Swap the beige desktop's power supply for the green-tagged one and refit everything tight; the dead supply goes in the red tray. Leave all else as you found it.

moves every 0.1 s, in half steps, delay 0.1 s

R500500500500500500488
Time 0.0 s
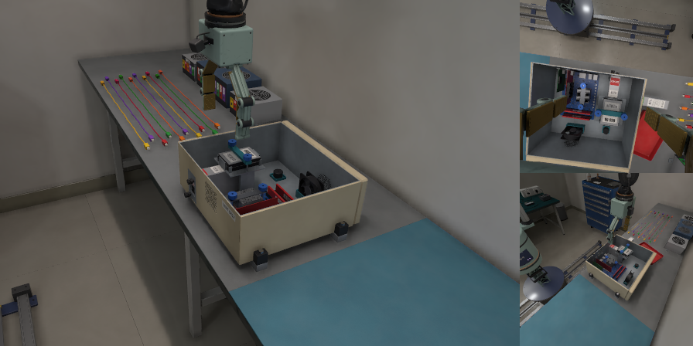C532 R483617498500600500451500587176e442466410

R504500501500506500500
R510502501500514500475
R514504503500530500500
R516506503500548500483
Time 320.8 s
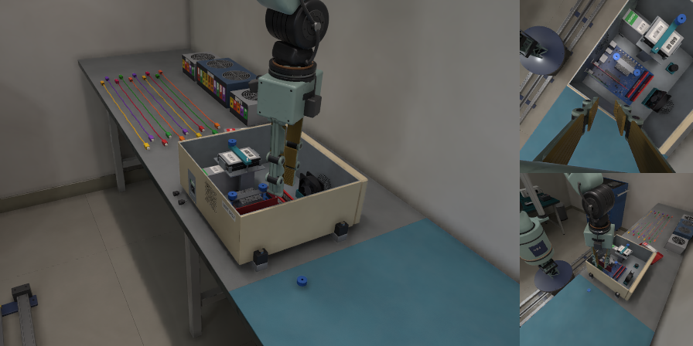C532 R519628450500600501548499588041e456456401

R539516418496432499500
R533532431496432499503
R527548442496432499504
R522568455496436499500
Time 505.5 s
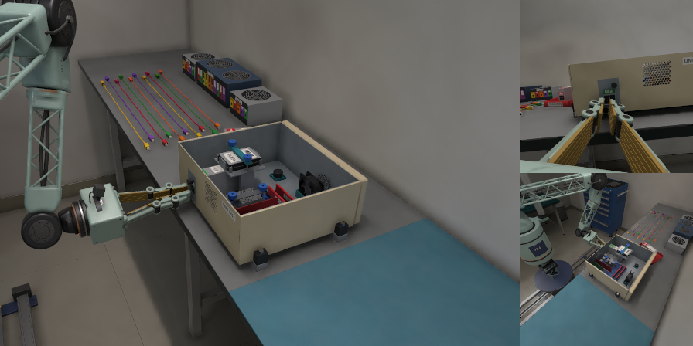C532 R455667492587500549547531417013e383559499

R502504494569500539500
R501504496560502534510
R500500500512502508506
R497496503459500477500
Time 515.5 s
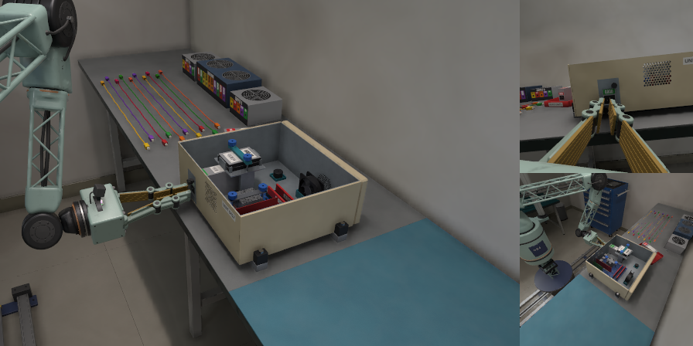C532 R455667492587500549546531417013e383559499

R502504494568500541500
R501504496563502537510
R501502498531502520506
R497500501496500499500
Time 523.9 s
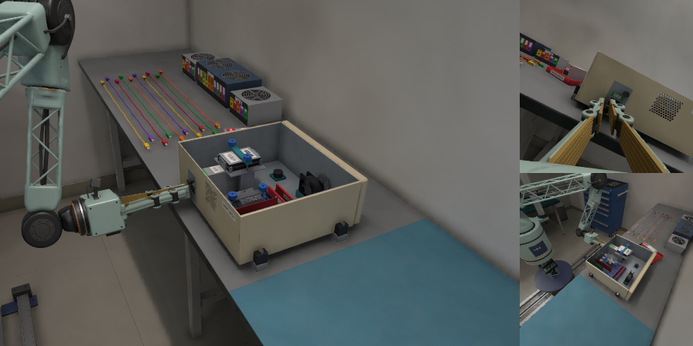C532 R454667493587500549548482414013e382558499

R504502495569500539500
R504502495569500539500
R504504495569502539500
R504504495568502541500
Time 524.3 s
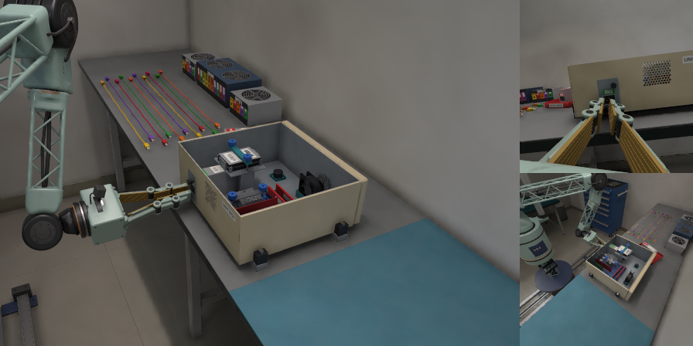C532 R455667492587500549547533418013e383560499

R503506497568500541500
R501504498554500532510
R499502502505502504506
R498498506456502476500
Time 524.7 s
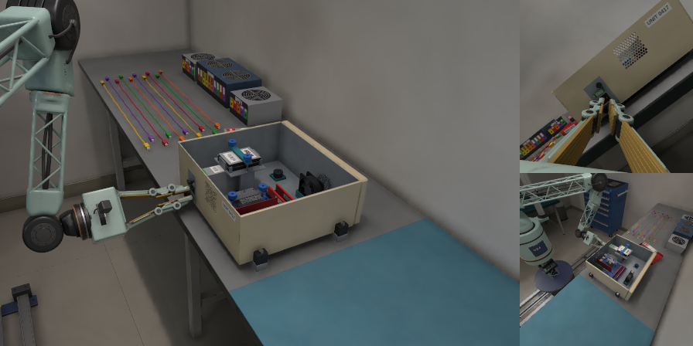C532 R455668491587500549534573441013e384561499

R497496508432500463500
R498496506429500460500
R496498505429500460500
R495500507431498461500
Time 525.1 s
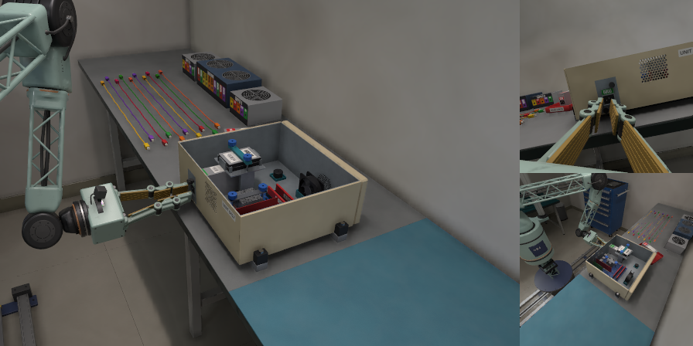C532 R455667493587500549547527416019e383559499

R495498507431498461500
R496500505431500461500
R496502505431500461500
R498504506431500461500
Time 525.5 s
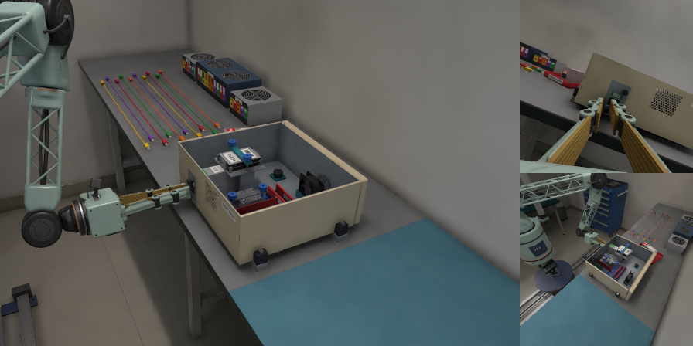C532 R454667494587500549546468417019e382558499

R498504506431500461500
R496504505445498470490
R497500501494498498500
R501496496544500526500
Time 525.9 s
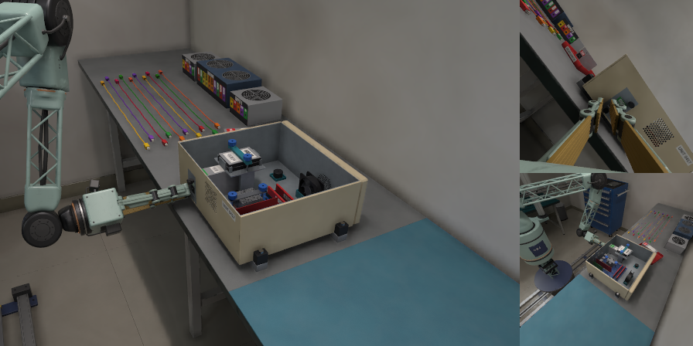C532 R453668495587500549534427441019e381559499

R504496495567500538500
R504498495571500540500
R504500495569502539500
R504500495569502539494
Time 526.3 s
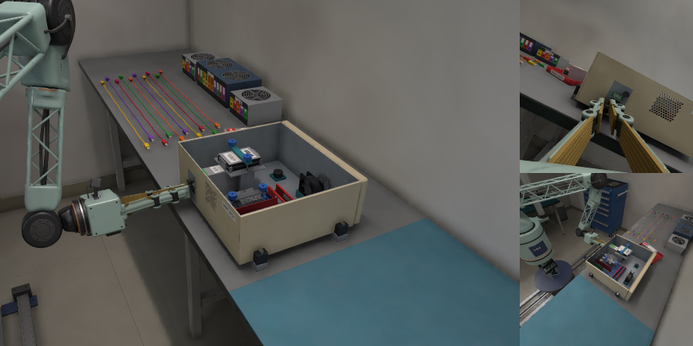C532 R454667494587501550548474416013e382558499

R504502495569502539500
R504502495571502540500
R504504495570502542500
R504504495568500541500
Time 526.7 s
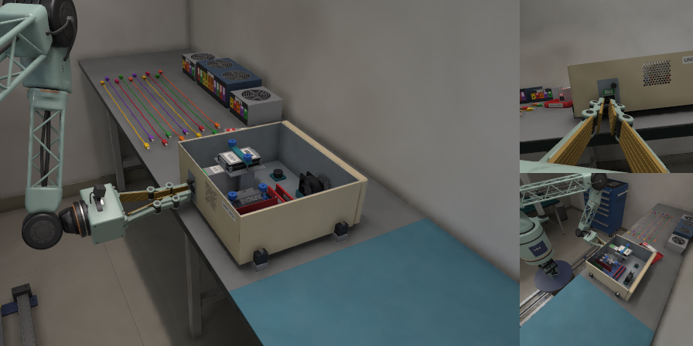C532 R455667492587500549546533418013e383559499

R503506497569500539500
R501506496563502537500
R500504500537502522500
R500502500512500508500
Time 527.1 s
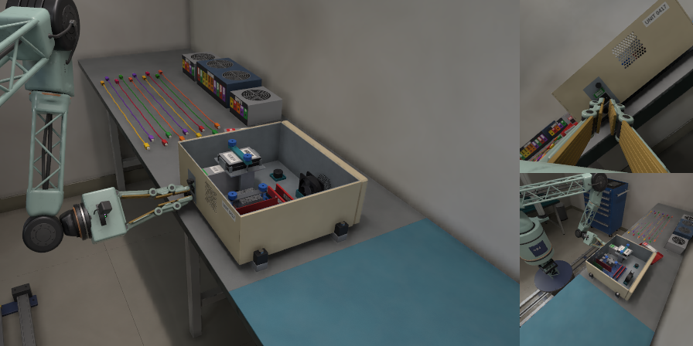C532 R456668491587500549531577444013e384561500

hold
hold
R499498504469500485510
R496496505441500469506
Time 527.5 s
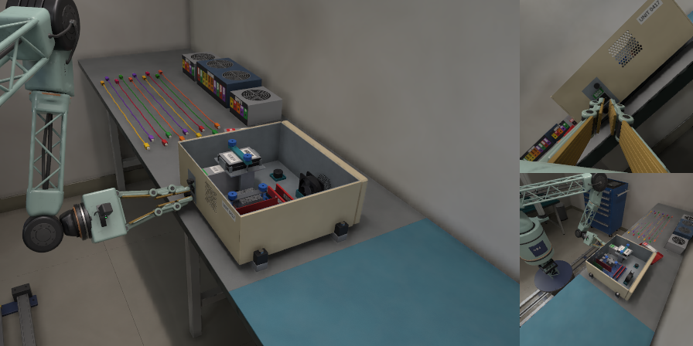C532 R456668491587500549532577444013e384561500

R495496507431500461500
R497498508429500460500
R497498508431500461500
R495498507431498461500
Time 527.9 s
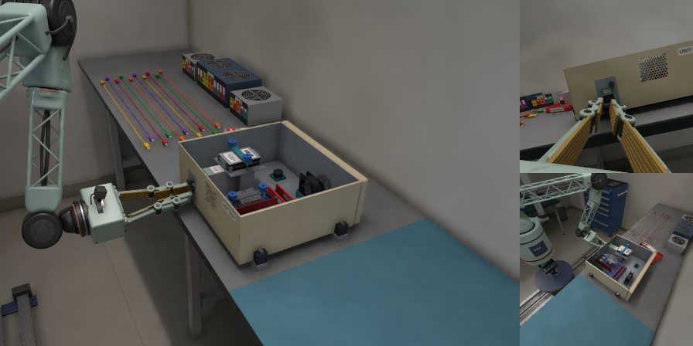C532 R455667493587501549546528416019e383559499

R496500505431498461500
R498500506431500461500
R495502507431500461500
R495502507431498461500
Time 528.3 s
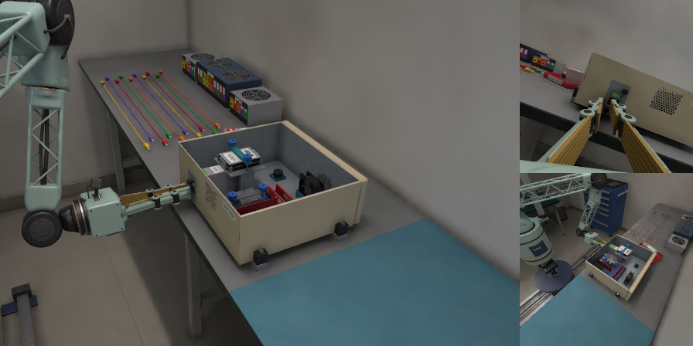C532 R454667494587500549546469417019e382558499

R496504505431498461500
R499504504442500467490
R500502500489500494500
R501498496540500525500
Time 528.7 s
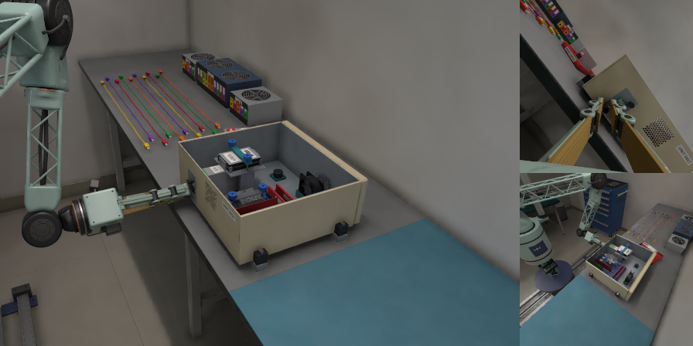C532 R453668495587500549533427441014e381559499

R502496494565500538500
R504498495571500540500
R504498495571500540494
R504500495570502542500
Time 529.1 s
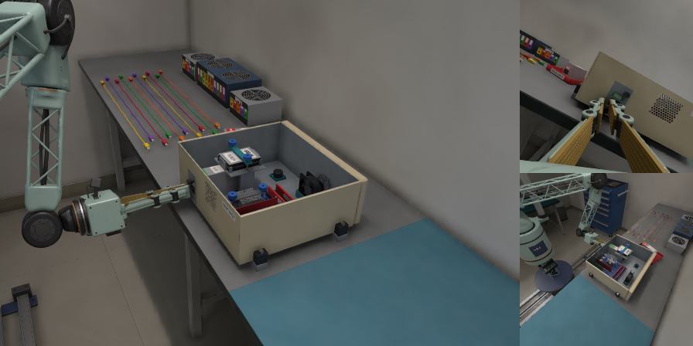C532 R454667494587500549547472417013e382558499

R504502495570502542500
R504502495571500540500
R502504494571500540500
R504504495570502542500
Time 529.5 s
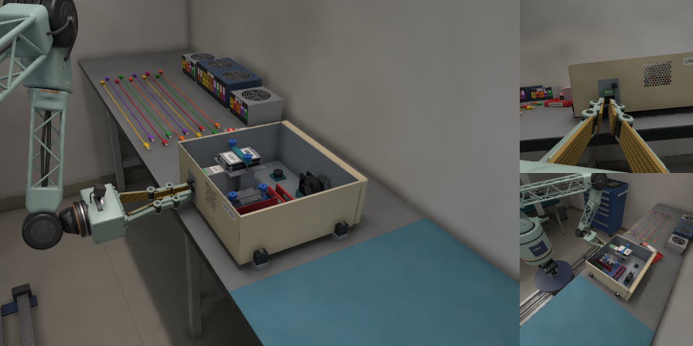C532 R455667492587500550547531417013e383559499

R501506496568502541500
R501506496559500536510
R500502500512500508506
R496498505461500478500
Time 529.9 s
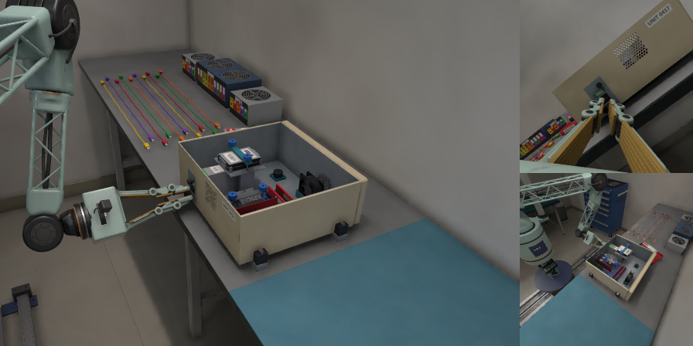C532 R456668491587500549533574441014e384560499

R495496507435500462500
R498496506429500460500
R498496506431500461500
R496498505431500461500
